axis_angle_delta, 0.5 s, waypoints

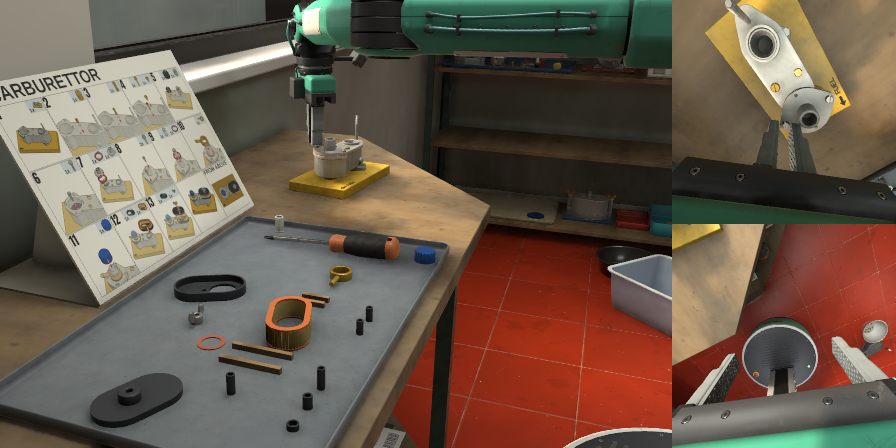R 487 -118 259, 0 0 -100, 0 -100 0, 110. L 758 144 96, 0 0 -100, -82 58 0, 13. Base. Camera -62 1171 404, 56 -75 -34, -80 -60 1

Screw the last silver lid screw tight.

right position: 0.1 0.0 0.0; rotation: -0.18 -0.98 0.03 0.1
left position: 0.0 0.0 0.0; rotation: -0.01 0.00 1.00 60.5
base: 0.0 0.0 0.0
